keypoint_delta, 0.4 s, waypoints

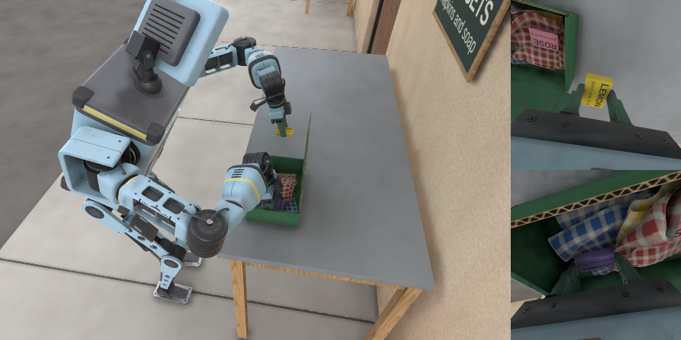R 75 942 756, 35 94 -6, 19 -1 98, 65. L 109 820 1026, 27 96 -4, 17 0 99, 41. Base. Camera 973, 0 71 70, 100 0 0

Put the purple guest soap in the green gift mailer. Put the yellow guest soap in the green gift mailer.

R500500500499499493501499507 L500500500499500496501500504 B500500500
